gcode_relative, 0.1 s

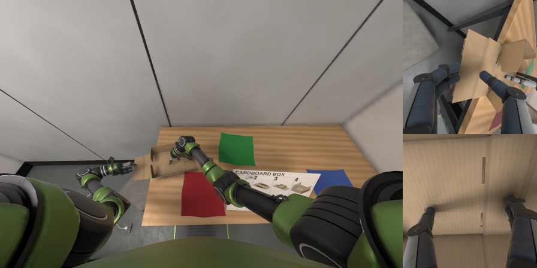R 483 150 16, 0 0 -100, 27 -96 0, 126, tips 0 -75 146, 12 74 147, -12 74 147. L 426 461 39, 37 -48 -79, 32 -74 60, 35, tips 0 27 146, 12 -25 147, -12 -25 146. Base. Camera 101 1 907, 56 0 -83, -1 -100 0

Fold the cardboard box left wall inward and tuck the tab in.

T1 G91 G1 X0.0 Y0.0 Z0.0 A0.0 B0.0 C0.0 S116.8
T2 G91 G1 X-0.4 Y-0.5 Z-1.4 A0.0 B0.0 C0.0 S35.0
